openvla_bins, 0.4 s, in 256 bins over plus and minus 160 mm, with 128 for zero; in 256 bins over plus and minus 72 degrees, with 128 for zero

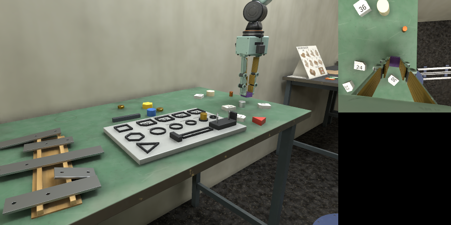R 369 -108 1112, 0 95 31, 88 -14 44, 37. Base. Camera 1153, 0 -95 -31

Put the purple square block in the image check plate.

67 130 81 128 126 128 36 128 128 128
